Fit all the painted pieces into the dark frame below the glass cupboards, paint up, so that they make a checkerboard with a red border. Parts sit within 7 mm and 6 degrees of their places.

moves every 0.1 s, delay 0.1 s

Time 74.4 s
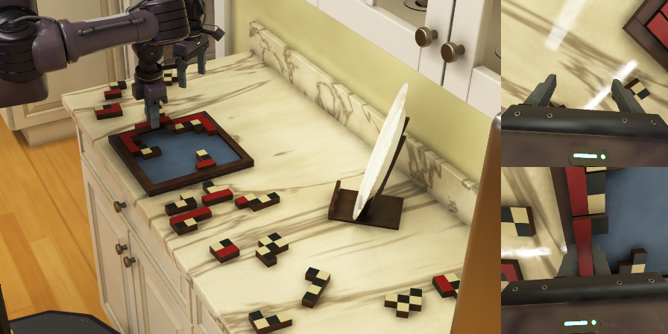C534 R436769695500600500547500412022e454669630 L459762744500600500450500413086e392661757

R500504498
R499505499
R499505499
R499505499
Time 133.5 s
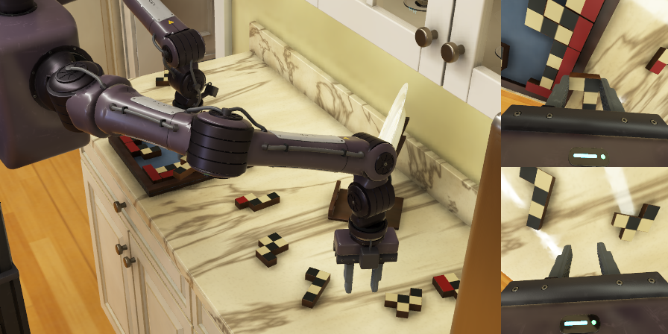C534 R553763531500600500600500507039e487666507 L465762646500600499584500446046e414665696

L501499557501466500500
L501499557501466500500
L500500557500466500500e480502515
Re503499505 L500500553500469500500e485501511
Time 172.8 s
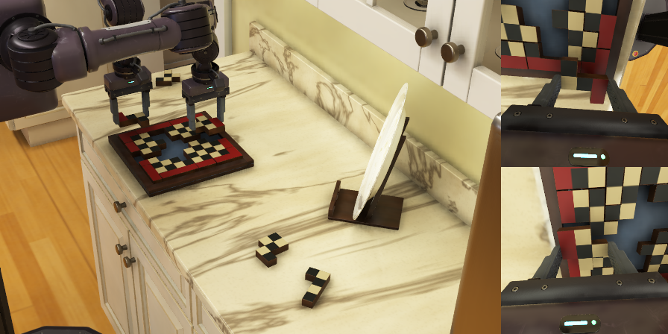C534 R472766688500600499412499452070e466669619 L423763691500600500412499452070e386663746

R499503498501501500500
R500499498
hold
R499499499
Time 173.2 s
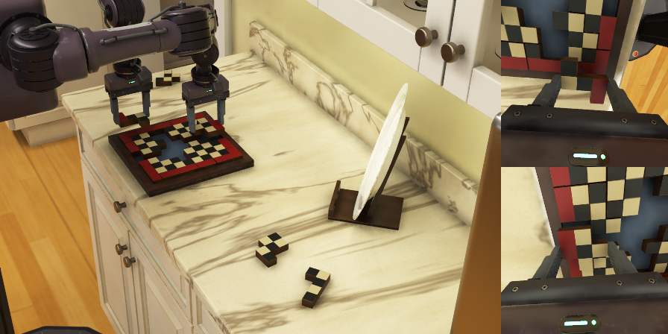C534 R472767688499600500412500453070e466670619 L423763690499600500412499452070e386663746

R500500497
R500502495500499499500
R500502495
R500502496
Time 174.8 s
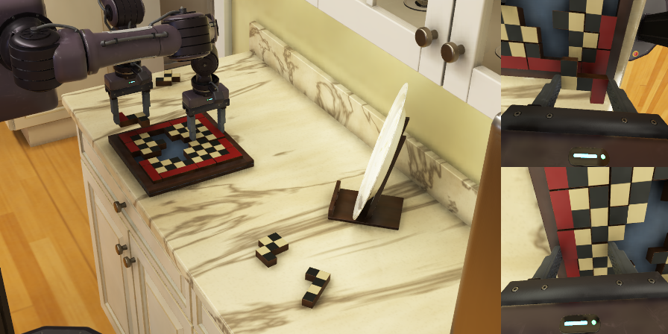C534 R472773686500600500412500452070e466673619 L423763690499600500412499452070e386663746

hold
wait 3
R500500498
R500500497
hold
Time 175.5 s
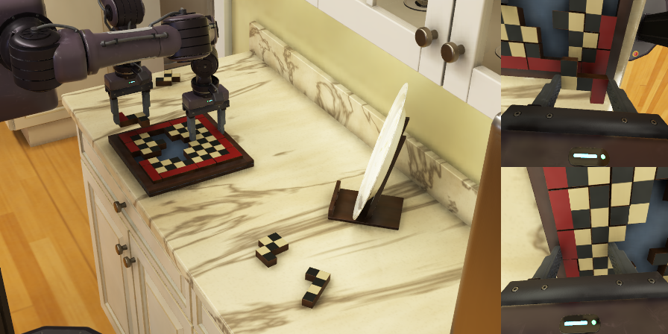C534 R472774686500600500412500452070e466673619 L423763690499600500412499452070e386663746

R500499498
hold
hold
R499500499500500500510
R499500499500500500507
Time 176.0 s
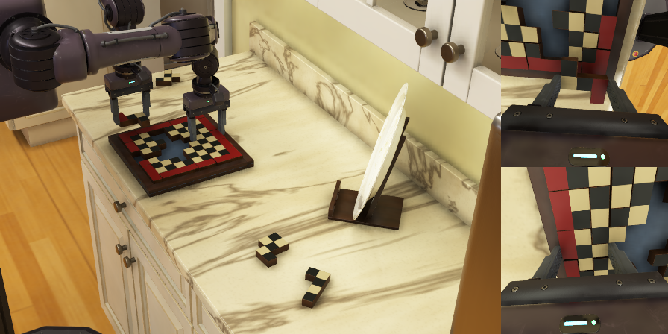C534 R472774686500600500412500452070e466673619 L423763690499600500412499452070e386663746

hold
hold
R499497499 L500499497
R499485498 L505499487
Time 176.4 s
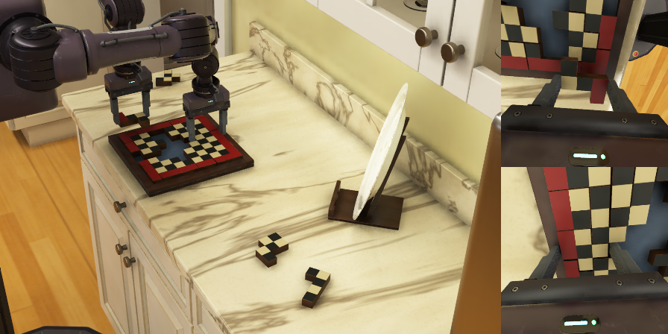C534 R472773686500600500412500452077e466673619 L424763690500600500412499452070e386663745

R501473495500501500500 L512499474
R509473478500504500500 L519499460
R517480459500508500493 L523499451500500499500
R523489446500510500500e515489453 L522500450
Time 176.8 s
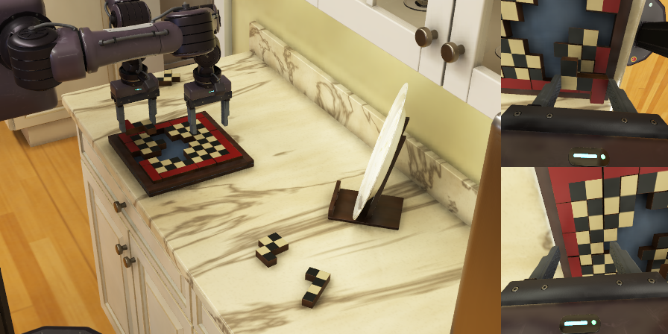C534 R476763678501600500409500458070e471667608 L431763675500600500412500452070e400665734

R525497442500511500496 L519503457
R524499442500512500500 L512509472
R524499443500511500497 L505512487500500499500
R524499444500511500500 L500508497
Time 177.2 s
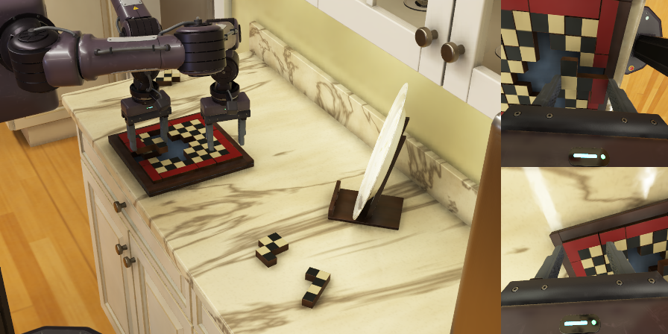C534 R487762655500600500404501472063e474666590 L438766662500600500412500452070e408668724

R523499444499512500496e496499456
R524499443499512500500e493496460
R525499443500511500497 L499499501e501499500
R525499443500511500500 L499499500e501497499
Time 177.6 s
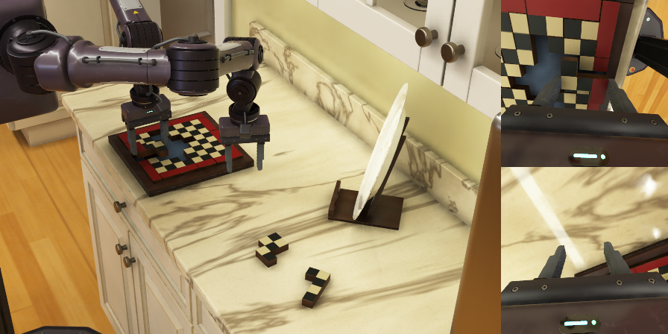C534 R500762626500600500400500491056e471664564 L438767661501600500412500452070e409669723

R524500442499511500496
R524500443499512500500
R524499444500512500496
R524499444500511500500
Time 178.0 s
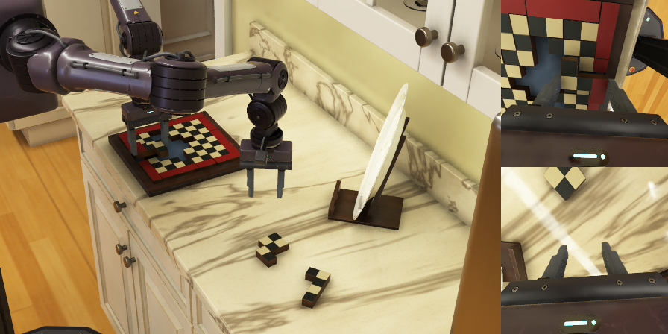C534 R510763604500600500400500507048e467665552 L438767661500600500412500452070e409669723

R524499443499511499497
R524499443499512499500
R524499443500512500496
R524498443500511500500e500499500
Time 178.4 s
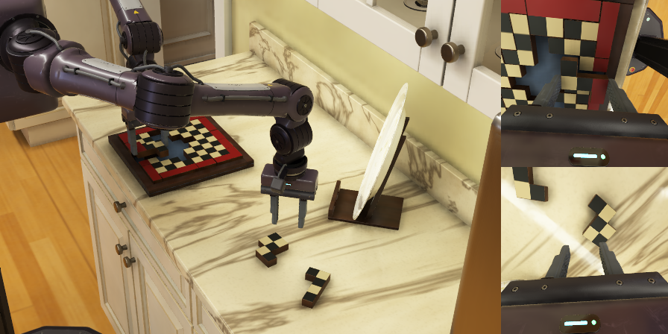C534 R523763575500600500404500527041e461667542 L438767661501600500412501452070e409669723

R524499444499511500497
R523500449499511499500
R519505455500509499500
R512511471500506499500
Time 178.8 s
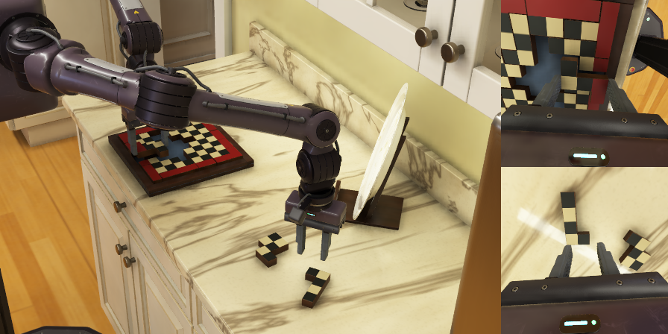C534 R534764552500600500409500542038e463668545 L438767661500600500412500452070e409669723

R504515487
R500510497
hold
hold
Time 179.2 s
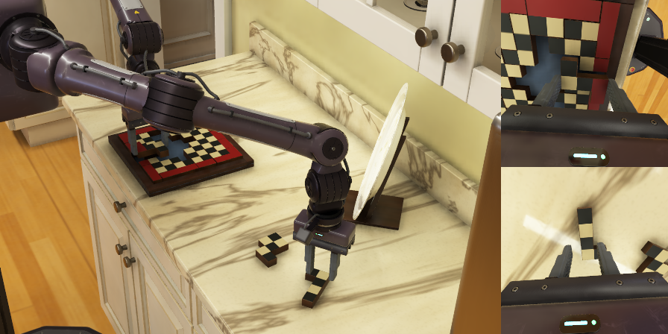C534 R535769548500600500410500544038e465671548 L438767661500600500412500452070e409669723

R497498500
hold
L499501500
L499503500500499501500
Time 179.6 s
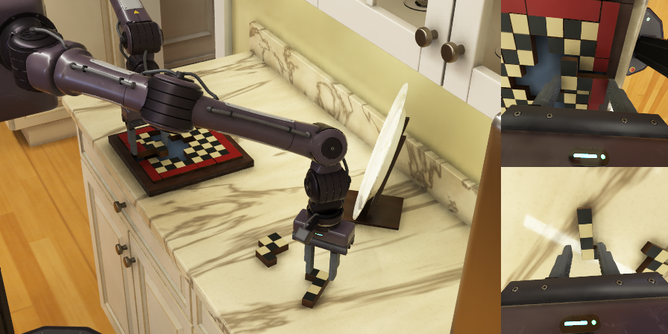C534 R535769548500600500410500544038e465671547 L438767661500600500412500452070e409669723

L498503500
L498503500500500500500
L498502500
L498502500
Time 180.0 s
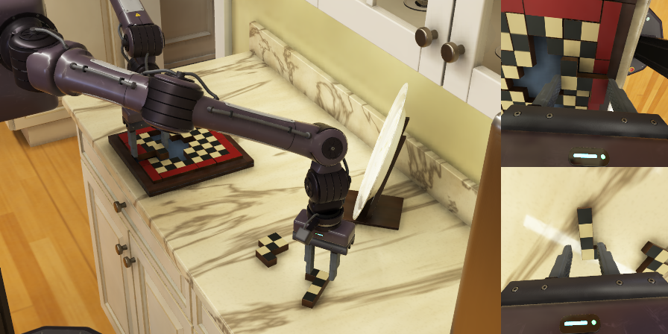C534 R535769548500600500410500544038e465671547 L438769661500600500412500452070e409670722

L499503500
L499503500
L499503500
L498504501
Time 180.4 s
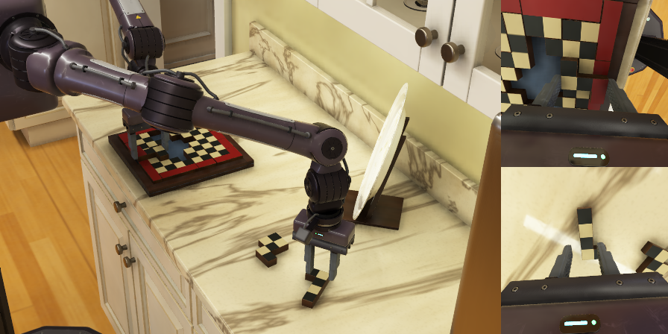C534 R535769548500600500410500544038e465671547 L438770661500600500412500452070e409671722

L498505501
L499505501
L499504500
L498504500
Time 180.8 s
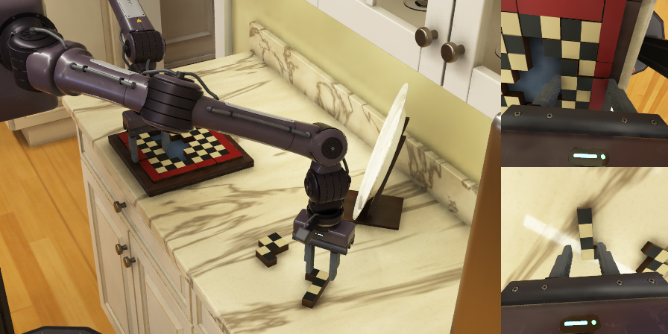C534 R535769548500600500410500544038e465671547 L438773661500600500412500452070e410672721

hold
hold
hold
R496508502500501500500
R495516504
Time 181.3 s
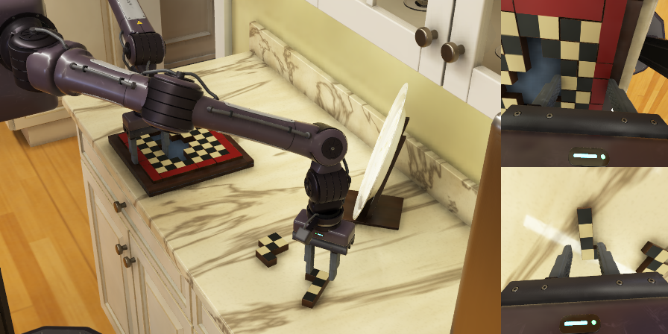C534 R535769548500600500410500544038e465672548 L438774661500600500412500452070e410673721

R496517503 L499500500
R498514501500500500474 L499500500500500500510
R498507500 L499500500500500500506
hold
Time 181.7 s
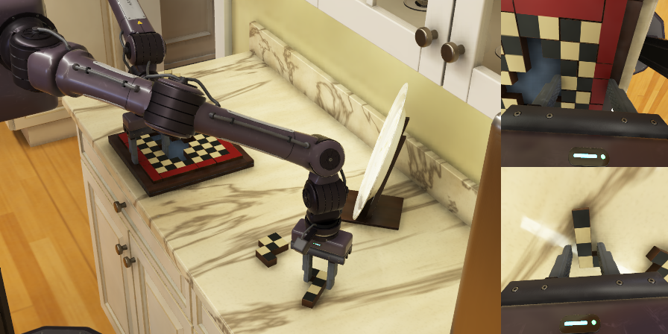C534 R535776549500600500411500545038e466675549 L438774661500600500412500452070e410673721

hold
L498500501
hold
R497496501 L498497501
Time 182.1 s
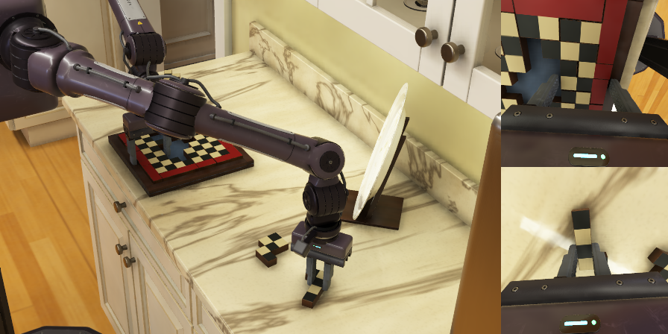C534 R535777549500600500411500545022e466675550 L438774661500600500412500452076e410673721

R497486501 L498486500
R497474502 L499475503500498500500
R492467508500496500500 L499474520500487500500
R485467519500489500500 L499479538500475499497
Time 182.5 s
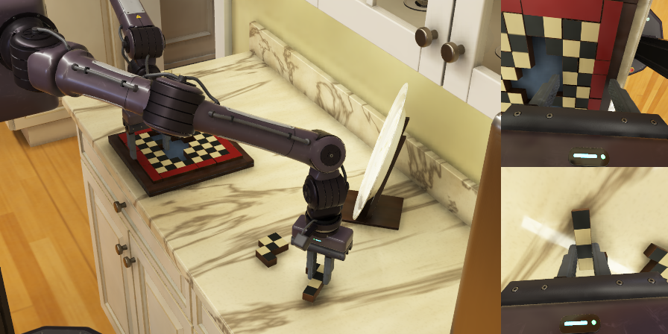C534 R534769550500600500410500544022e463670545 L438767662500600500414500448076e407668725

R476479534500481500500 L500488552500467500500e474489533
R469492546500475500500 L501496559500462500500
R466499551500472501500e496494495 L502499561500459500500
R465500550500471501500e500494501 L501500560500459500496
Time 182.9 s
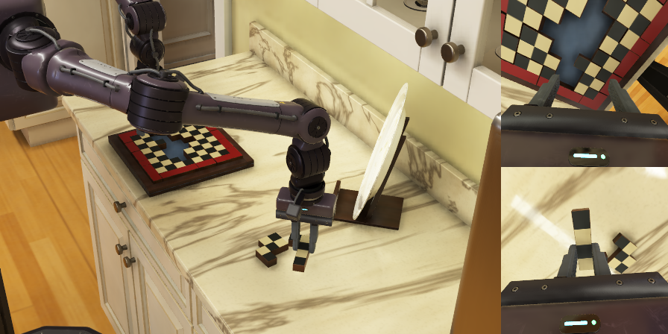C534 R524762566501600500401501514022e459666539 L439762686500600500452500412073e393666741

R466499550500471500500 L501499560500460500500
R466499550500471500500 L501499559501460500500
R465499550500471500500 L500500559501460500500e478494512
R466499550501472500500 L501500560501460500497e481490510
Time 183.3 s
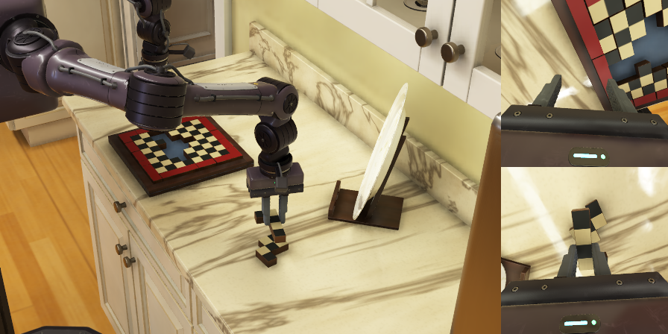C534 R509762588500600499405500469022e460664541 L439762712500600500514500401070e380666750

R467499550501472501500 L502499560500460500500e482497509
R466499550500471501500 L501500560500460500500
R466499550500471500500 L500500560501460500500
R466499550500472500500e517496535 L500499560501460500496
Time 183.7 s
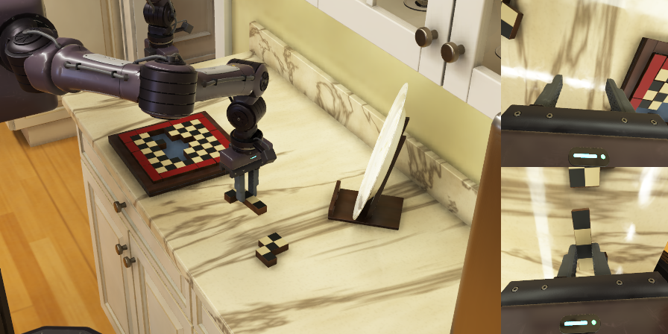C534 R494762610500600499428500431022e466663550 L440762739500600499569500428067e372667753

R466499550500472500500e517494541 L501499559500460500500
R466499550501471500500e515495545 L501500558500461500500
R467499550501471500500e512496547 L501503553501464500500
R467499549500472500500 L501506545501469500500
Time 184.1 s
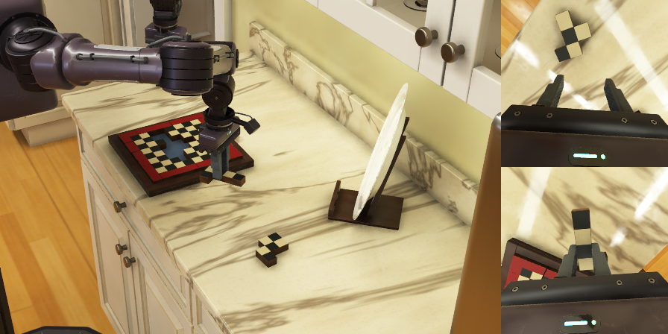C534 R479762633500600500465500406022e472660569 L441763766500600499598500481063e373669753

R466499548500472500500 L500512528501480500500
R466499549501471501500 L500514512501491499500
R466499549501471501500 L499510502
R468499548501472500500e494498555
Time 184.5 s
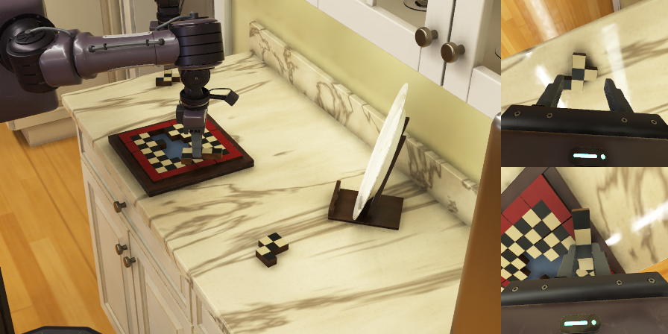C534 R464762655500600500509500400022e474661592 L441768777500600499600500507063e376673752

R470501544500474500500e490498553
R473503538500478500500
R482509525501485500500
R491513511501492500500
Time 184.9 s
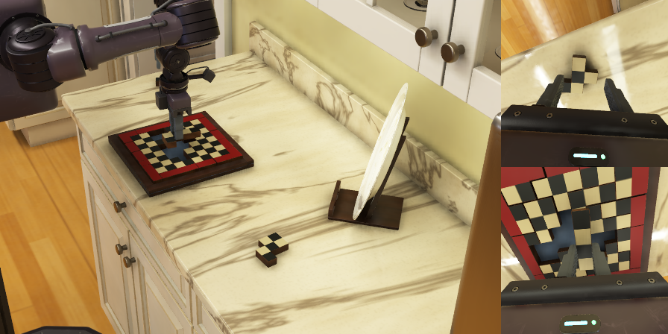C534 R452764674500600500544500410022e469661611 L441769777500600500600500507063e376673752

R498509502
hold
hold
hold
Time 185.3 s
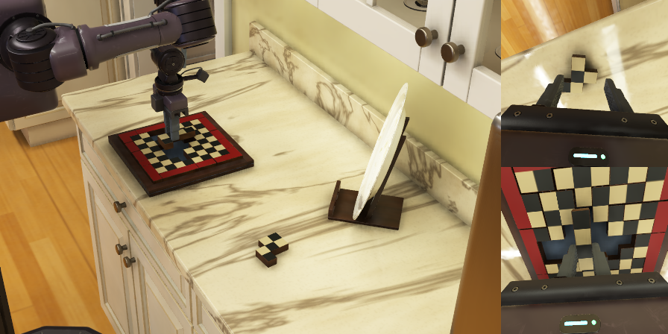C534 R451767676500600500548500412022e469662613 L442769777500600500600500507063e376673752

hold
hold
hold
L499499497
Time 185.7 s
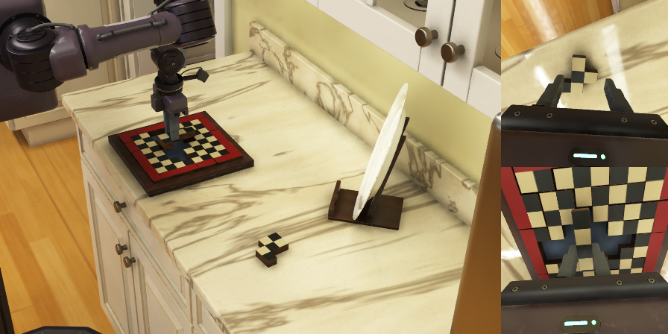C534 R451767676500600500548500412022e469662613 L441769777500600500600500507063e376673752

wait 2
L499498498
hold
R500500498
R500502496
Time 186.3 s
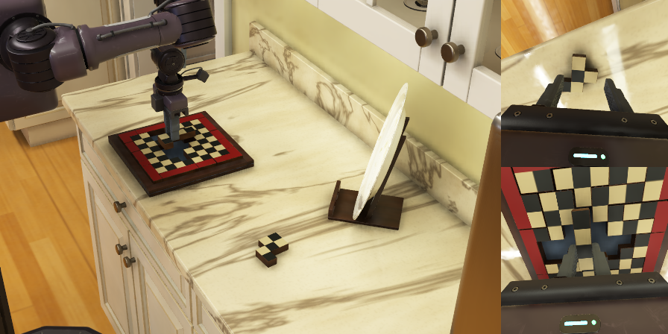C534 R451767676500600500548500412022e469662613 L441769777500600500600500507063e376673752

R500503496
R500503497
R500502498
R500502498
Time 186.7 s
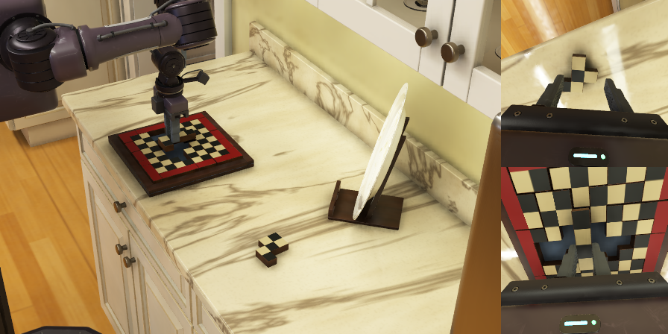C534 R451768675500600500548500412022e469663612 L441768777500600500600500507063e376673752

R499502498
R499503499
R499503499
R500504498
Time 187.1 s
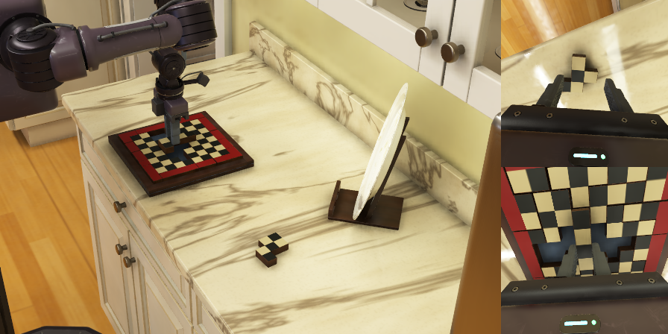C534 R451770675500600500548500412022e469664613 L441768777500600500600500507063e376673752

R499505498
R499505499
R499505499
R499505499
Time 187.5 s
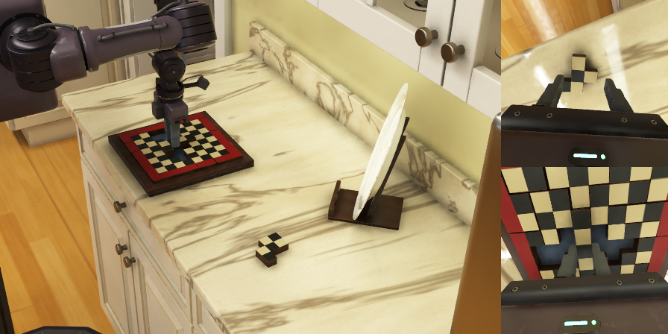C534 R451772675500600500548500412022e469666613 L441769777500600500600500507063e376673752

R499503499
hold
R500499498500501500500
hold
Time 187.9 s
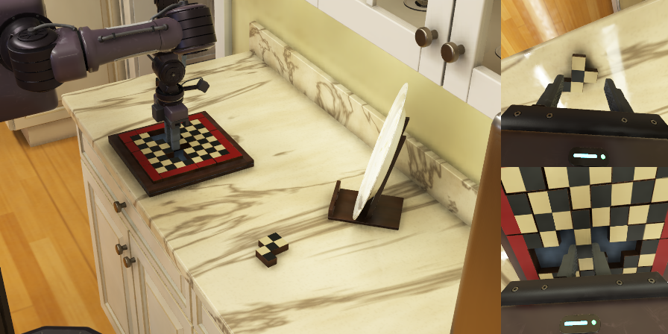C534 R451774675500600500548500412022e469666613 L441769777500600500600500507063e376673752

R499500499
R499500499 L499503498
L499511497
L499516497500499501500
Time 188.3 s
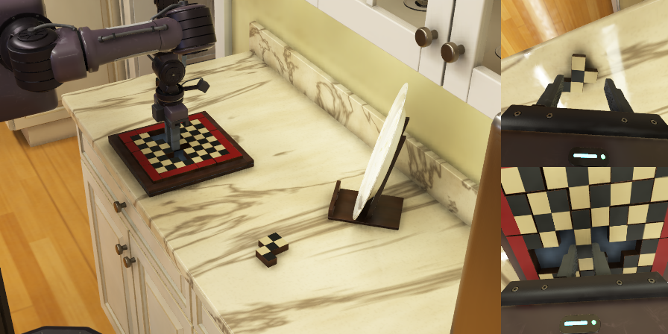C534 R451774675500600500547500412022e469667614 L441769777500600500600500507063e376673752

L499516498
R500499499500500500510 L499510498501500500473
R499499498500500500507 L499503498
hold
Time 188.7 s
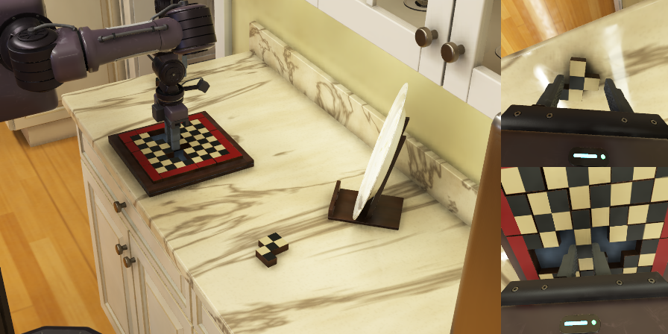C534 R451774675500600500547500412022e469667614 L441776776499600500600501507063e378677750

hold
R500500499 L498499498
hold
L499499498
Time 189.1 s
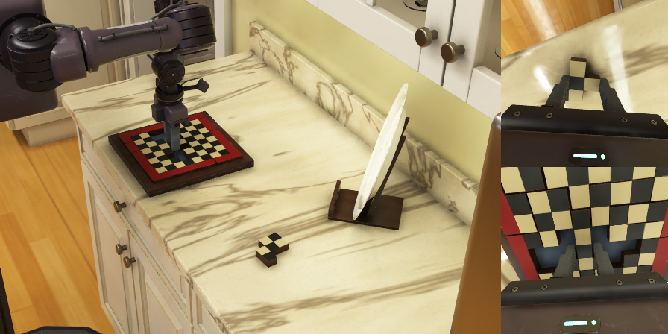C534 R451774675500600500547500412029e469667614 L441776776500600500600500507047e378677750

hold
R499492498 L499492498
R499480498 L499480498
R505473490 L500470492500504500500
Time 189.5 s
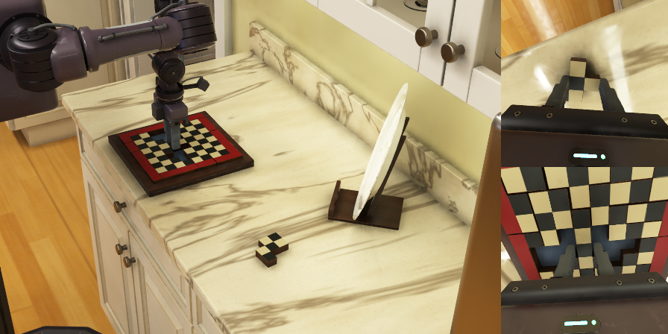C534 R451770675500600500547500412029e469664613 L441772776500600500600500507046e376675751

R514475475500499500500 L501467480500512500500
R522483462501498500506e509483462 L502474464500523500500e497483502
R528493452 L505487448500534500500e501487500
R530498449500499500510 L506497440500539500500
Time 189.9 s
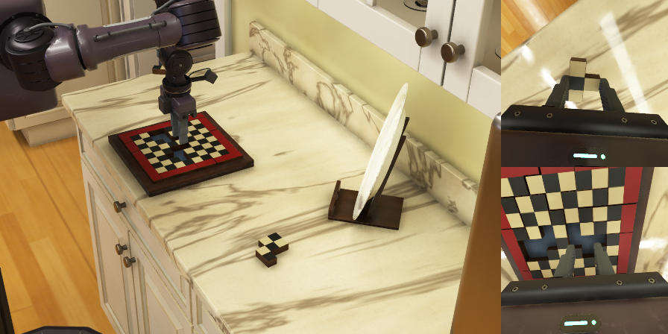C534 R458762664500600501549500413029e472658602 L442762765500600501598500481046e373669753

R531500449499498500500 L506500439500541501500
R530500450500498500504 L505500440499541501500
R529500449500498500500e496496453 L505500440499541500500
R529499449500498500504e493499455 L505499439500541499500
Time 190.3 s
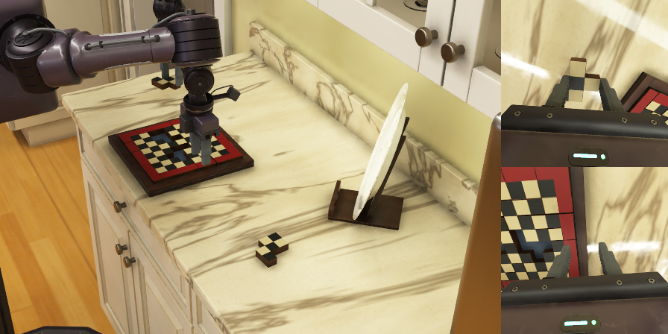C534 R474763638500600501551501414043e472656573 L446763735499600500561501421046e379666750

R530499449e490507454 L505498439500541500500
R530500448499499500504e488511457 L505499439500541500500
R530500450499498500500e487513462 L506499440499541500500
R530499450500498499504 L505499441499541500500
